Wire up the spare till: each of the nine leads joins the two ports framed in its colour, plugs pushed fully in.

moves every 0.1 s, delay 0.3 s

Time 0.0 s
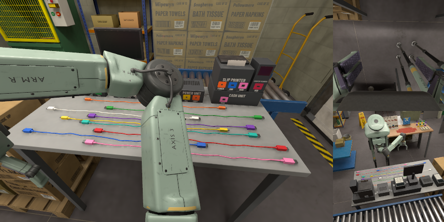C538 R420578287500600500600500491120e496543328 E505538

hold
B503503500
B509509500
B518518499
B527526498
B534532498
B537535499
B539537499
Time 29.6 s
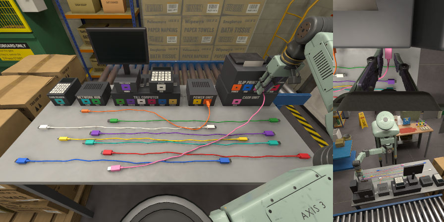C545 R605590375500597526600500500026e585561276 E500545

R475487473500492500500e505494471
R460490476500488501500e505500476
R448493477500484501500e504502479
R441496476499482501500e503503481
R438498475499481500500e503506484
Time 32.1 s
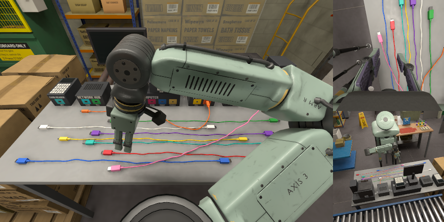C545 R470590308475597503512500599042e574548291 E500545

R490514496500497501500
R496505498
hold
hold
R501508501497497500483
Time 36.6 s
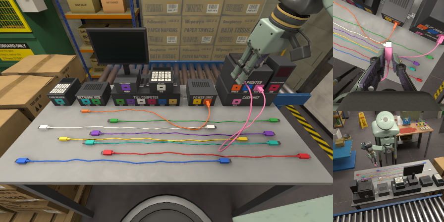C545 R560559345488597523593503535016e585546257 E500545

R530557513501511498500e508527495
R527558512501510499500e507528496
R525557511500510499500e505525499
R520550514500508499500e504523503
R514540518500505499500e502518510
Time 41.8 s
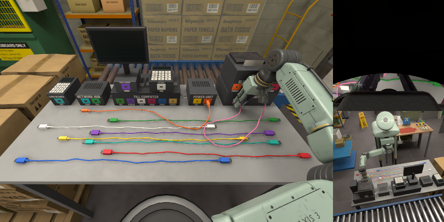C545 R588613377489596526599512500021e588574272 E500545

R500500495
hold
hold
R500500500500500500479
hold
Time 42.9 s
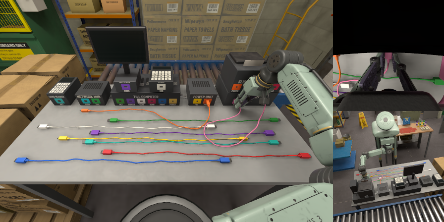C545 R587613375488596526599512500017e588574271 E500545

R500500506501500500500
R500501512502500500500
R500501516504501500500
R500501517e499500504
R500501516
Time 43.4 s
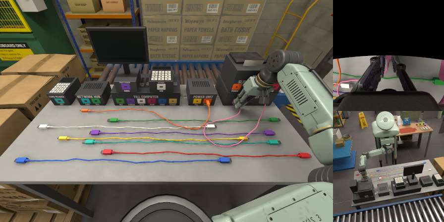C545 R588613375488596526599512501016e588574272 E500545

R500501512
R500501505503501500500
R500501499502501500500
R500501499501501500500
hold
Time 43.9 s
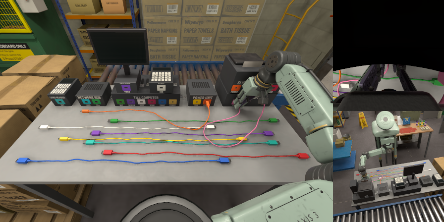C545 R588614376488596525599512501016e588575273 E500545

hold
R500500500501500501510
hold
R500500499500500500500
hold
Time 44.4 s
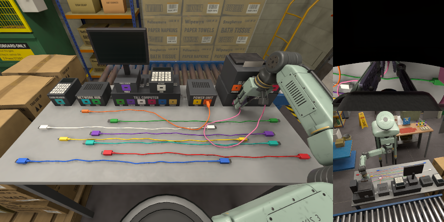C545 R588614375489596526599512500016e588575271 E500545

R500496498
R500488494
R500482486e502489487
R499480476
R493476475500498500516
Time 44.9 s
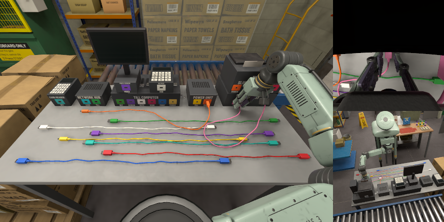C545 R588612374488596526599512500026e588575271 E500545

R485470482500496500500
R475463490500494500500e498480497
R466457494499492500500
R457457496499489499500
R450465497500487499500e494481512
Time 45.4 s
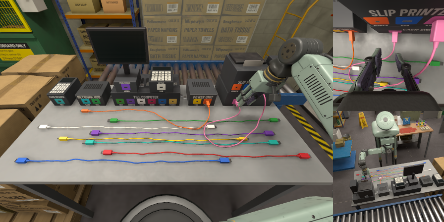C545 R583598364488596526599511504037e590569262 E500545

R444477499500486500500e494485513
R440489499500485500500e494492517
R438497500500484499500e494496520
R436499500500484499500e493496522
R436500500500484499500e491496526
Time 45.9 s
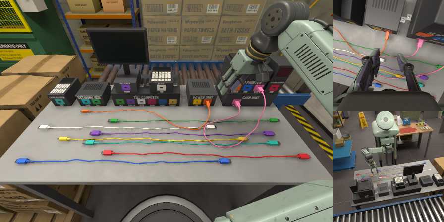C545 R560581362484596523597510523042e587558267 E500545

R436501500500484500500e489497529
R436500501501484500500e486495531
R437500500501484500500e483494533
R438500500501485500500e480494534
R437500500501485500500e477495536
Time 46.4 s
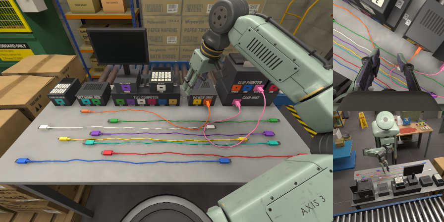C545 R522580362480596518584508554042e582555280 E500545

R438500500501485499500e473494537
R437500500501484499500e469492537
R436500500501484500500e466493536
R437500500501484500500e463495535
R437500500501484500500e460496534
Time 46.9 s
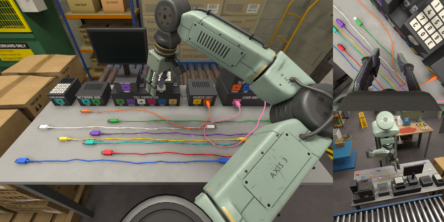C545 R488580362478597513565505576042e570551299 E500545

R438500501501485500500e457497532
R437500501501485500500e454497529
R436501500502484500500e450498527
R437504502502484501500e449501524
R439510505502485501500e448506522
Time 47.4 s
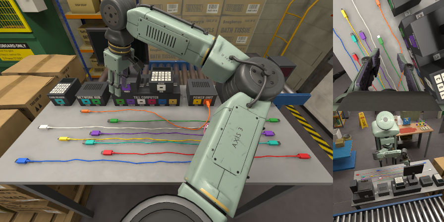C545 R453580362476597507540503592042e548548318 E500545

R444521510501486500500e451512519
R450532515501488500500e455516516
R458538518502490501500
R467539518502492501500
R476534516501494501500
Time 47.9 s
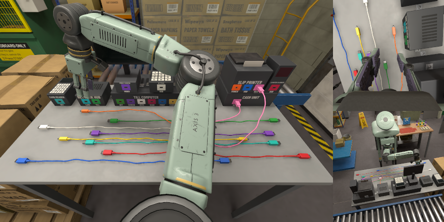C545 R420587364475597501512502599042e520550331 E500545

R485523511501496501500
R493513507
R498504503
R500501501500500500500
hold
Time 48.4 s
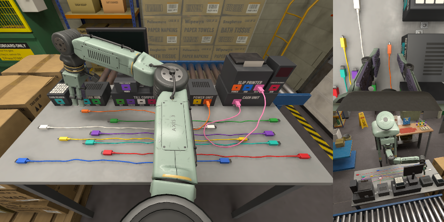C545 R406603371474597500500500600042e503560336 E500545

hold
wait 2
R501500501
hold
R501499500
hold
